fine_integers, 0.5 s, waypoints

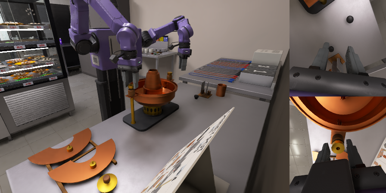R 476 -193 222, 0 0 -100, 92 40 0, 40. L 440 240 221, 0 0 -100, -81 58 0, 40. Base. Camera 1009 -562 455, -70 59 -41, 65 76 -2
47562,-19266,22164,-17211,-26223,-28,4026,44039,24026,22139,14314,-27957,-9,4028,0,0,0

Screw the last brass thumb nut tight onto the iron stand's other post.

47607,-19321,22172,-17217,-26228,-33,1726,43986,23936,22175,14307,-27947,79,4028,-11,0,2
